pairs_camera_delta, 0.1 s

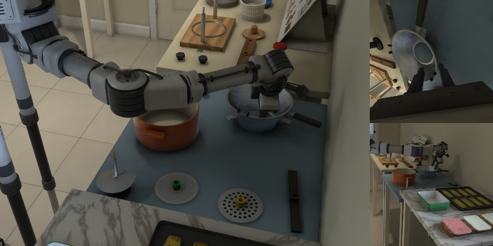R 222 -45 1303, 1 42 91, -2 91 -42, 36. Base. Camera 905, 0 -78 -62

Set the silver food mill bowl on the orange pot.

position x=+3 y=+12 z=+7 rotation rx=+0.0 ry=+0.2 rz=+0.1 | base forward=+0 left=+0 turn_left=+0.0
